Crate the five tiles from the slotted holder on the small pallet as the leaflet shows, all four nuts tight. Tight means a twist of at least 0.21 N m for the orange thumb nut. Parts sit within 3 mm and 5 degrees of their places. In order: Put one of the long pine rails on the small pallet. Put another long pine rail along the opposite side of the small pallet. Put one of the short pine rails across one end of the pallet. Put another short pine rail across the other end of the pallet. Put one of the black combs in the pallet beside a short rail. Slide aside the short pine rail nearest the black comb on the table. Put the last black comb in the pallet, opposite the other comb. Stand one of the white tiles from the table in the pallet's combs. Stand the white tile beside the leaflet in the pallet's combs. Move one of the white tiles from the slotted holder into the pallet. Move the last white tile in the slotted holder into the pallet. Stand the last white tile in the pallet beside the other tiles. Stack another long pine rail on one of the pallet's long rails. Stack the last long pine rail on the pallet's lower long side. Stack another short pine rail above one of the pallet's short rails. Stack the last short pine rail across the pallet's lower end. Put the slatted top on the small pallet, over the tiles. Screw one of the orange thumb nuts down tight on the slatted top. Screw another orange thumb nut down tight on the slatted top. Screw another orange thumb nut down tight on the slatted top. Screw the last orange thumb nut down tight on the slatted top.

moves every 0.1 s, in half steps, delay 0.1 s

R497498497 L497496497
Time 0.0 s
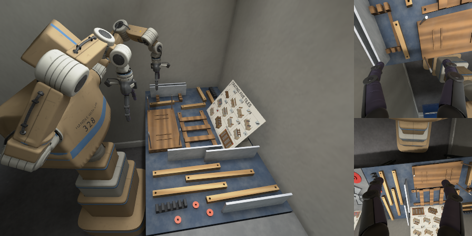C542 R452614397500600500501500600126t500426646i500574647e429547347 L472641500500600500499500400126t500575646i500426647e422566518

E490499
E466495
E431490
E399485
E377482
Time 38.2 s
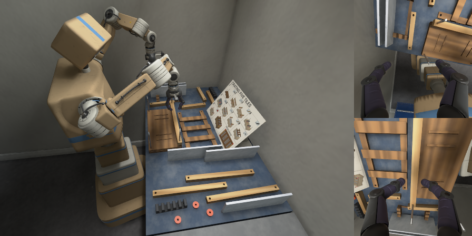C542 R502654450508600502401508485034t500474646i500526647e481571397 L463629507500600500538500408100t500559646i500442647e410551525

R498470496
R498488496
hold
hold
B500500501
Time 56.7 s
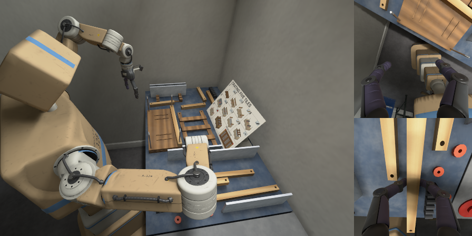C542 R522682340500600500513500401019t500482646i500518646e513590291 L439629452500600500561500421100t500559646i500442647e383551456

R496410501e488446499
R498412501e484438504
R498412501e480436505
R496412499e478438505
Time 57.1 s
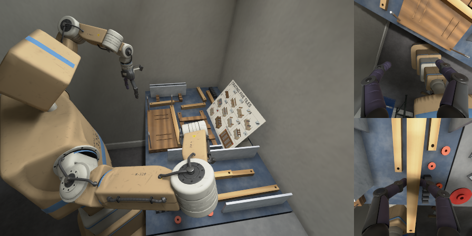C542 R522665340500600500513500401019t500482646i500518646e510579290 L439629452500600500561500421100t500559646i500442647e383551456

R496414501e476440506
R498430501e477448509
R498450500e483464510
R498470500
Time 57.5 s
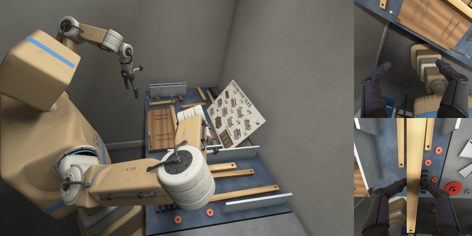C542 R521651340500600500513500401019t500482646i500518646e505568290 L439629452500600500561500421100t500559646i500442647e383551456

hold
R498496500
hold
B500500501
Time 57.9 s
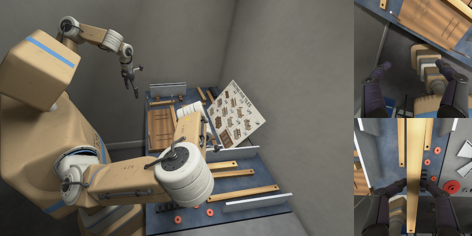C542 R522650340500600500513500401019t500482646i500518646e505568290 L439629452500600500561500421100t500559646i500442647e383551456

B500506510
B501517527
R493494504 B501529545
B501537558
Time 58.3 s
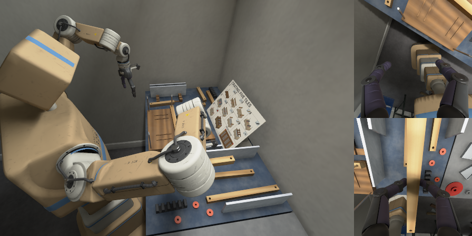C542 R519650353500600500520501402019t500482646i500518646e505567303 L429629459500600500567500425100t500559646i500442647e372551461

B501540563
B501537559
B501530549
B501520532
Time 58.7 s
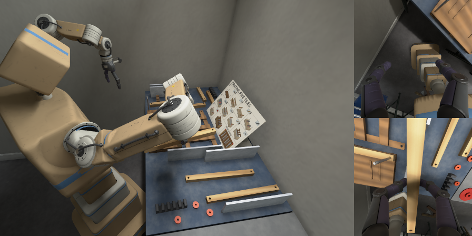C542 R507649386500600500535500406019t500482646i500518646e503567333 L401629476500600500578500437100t500559646i500442647e346551467

hold
hold
hold
hold
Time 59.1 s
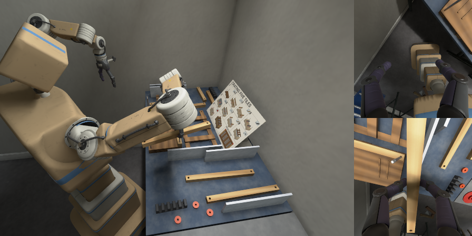C542 R506650390500600500537500407019t500482646i500518646e502568337 L397629477500600500579500439100t500559646i500442647e342551467

hold
R477496522500486500500
R458496543500468500500
R435496569500448500500
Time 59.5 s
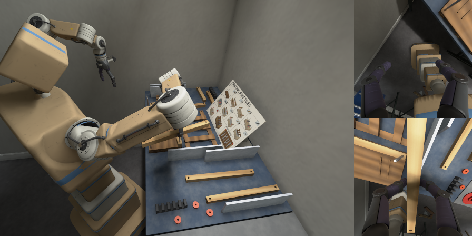C542 R502650394500600500547500412019t500482646i500518646e501567341 L397629477500600500579500439100t500559646i500442647e342551468

R417496589500434500500
R407496600500426500500
R407496600500426500500
R404496601502424501500e432488604
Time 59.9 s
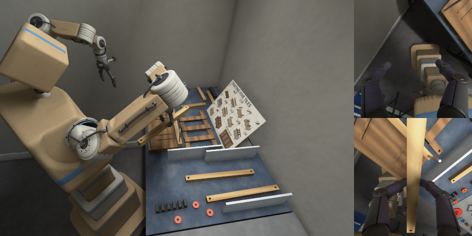C542 R485650413500600499583499444019t500482646i500518646e493564362 L397629477500600500579500439100t500559646i500442647e342551467

R408496598502424501500
R410496599502424501500
R411496597502426501500
R427498581503440499500
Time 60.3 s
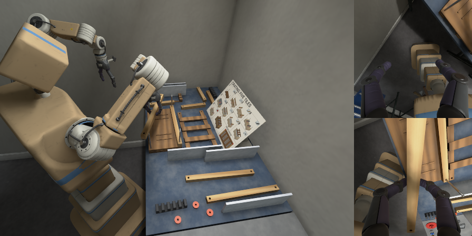C542 R467650433500600498600500494019t500482646i500518646e475563381 L397629478500600500579500439100t500559646i500442647e342551467

R445496559504456500500
R473496529504476502500
hold
hold
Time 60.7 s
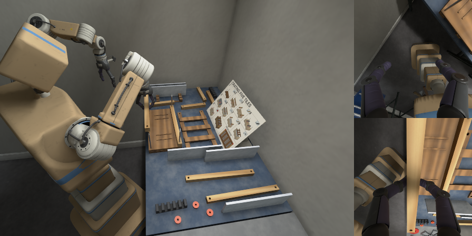C542 R459650442500600500599500516019t500482646i500518646e467564387 L397629478500600500579500439100t500559646i500442647e342551467

hold
hold
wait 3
R502498496
hold
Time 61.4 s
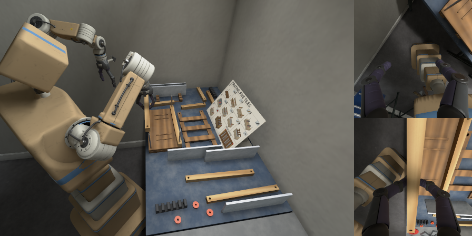C542 R460650442500600500599500515019t500482646i500518646e467564387 L397629478500600500579500439100t500559646i500442647e342551467

hold
Rt500522490
hold
R500502496499500497500
R501514494500500496500
R501516494
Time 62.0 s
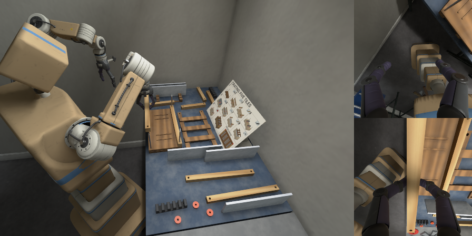C542 R460651442501600500599499515019t500482646i500518646e467564388 L397629478500600500579500439100t500559646i500442647e342551467

R500508496
R500500496
hold
hold
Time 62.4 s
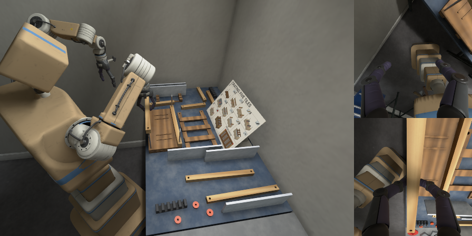C542 R460653441502600500599498515019t500482646i500518646e468565388 L397629478500600500579500439100t500559646i500442647e342551467

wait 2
R499498497
R499500497500502500500
R500504496
R500506496
R499508497
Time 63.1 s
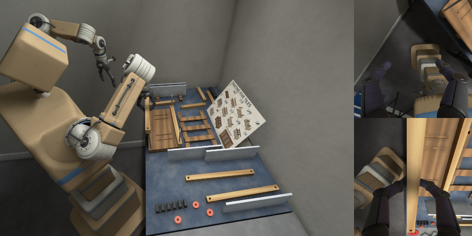C542 R460654441502600500599498514019t500482646i500518646e468566388 L397629478500600500579500439100t500559646i500442647e342551467

R499508497
R499508497
R500508496
R500510496
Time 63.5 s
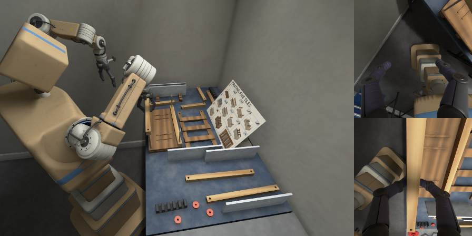C542 R460656441502600500599498514019t500482646i500518646e469567389 L397629478500600500579500439100t500559646i500442647e342551467

R499508497
R499508497
R499508497
R500508496
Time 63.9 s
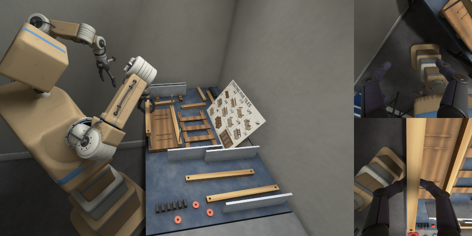C542 R460659441502600500599498514019t500482646i500518646e469568389 L397629478500600500579500439100t500559646i500442647e342551467

R499508497
R499508497
R499508497
R500508496
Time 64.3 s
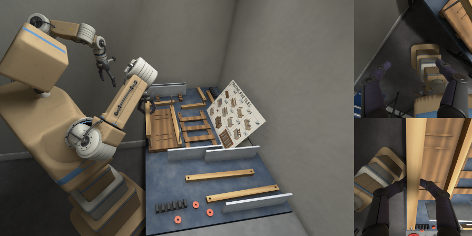C542 R460661441502600500599498514019t500482646i500518646e470570390 L397629478500600500579500439100t500559646i500442647e342551467

R500506496
R499502497
hold
hold
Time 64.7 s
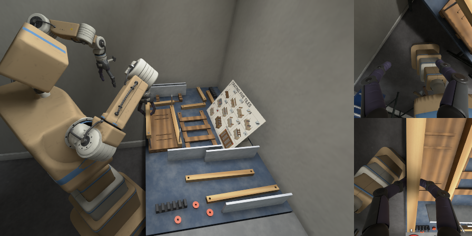C542 R460662441502600500599498514019t500482646i500518646e470570390 L397629478500600500579500439100t500559646i500442647e342551467

hold
R499500497t500517493i500471486
R499504497t500513495i500476489
R499508497t500511496i500479491
R499508497t500510497i500482493
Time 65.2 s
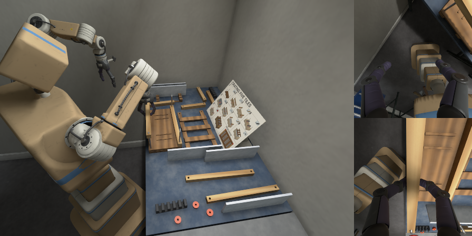C542 R460663441502600500599498514020t500481646i500518646e470571390 L397629478500600500579500439100t500559646i500442647e342551467

R499508497t500509497i500484494
R499508497t500508497i500485494
R497508496i500486495
R497508496t500507497i500487495
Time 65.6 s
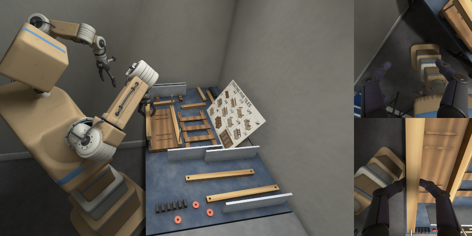C542 R460666441502600500599498514020t500480646i500518647e470573391 L397629478500600500579500439100t500559646i500442647e342551467

R499508497t500507498
R499510497i500488496
R499508497
R499508497t500507498
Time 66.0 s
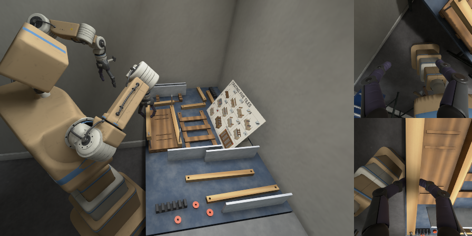C542 R460668441502600500599498514021t500480646i500518647e471574392 L397629478500600500579500439100t500559646i500442647e342551467

R499496497
R498492499
hold
hold
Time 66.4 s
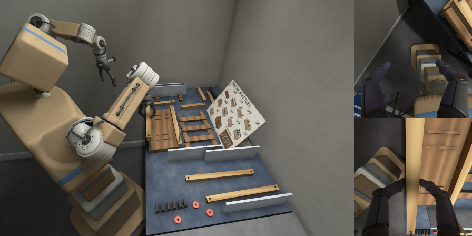C542 R460668441502600500599498514021t500480646i500518647e470574392 L397629478500600500579500439100t500559646i500442647e342551467

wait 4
R499498497
R500500496
R500504496
R499508497
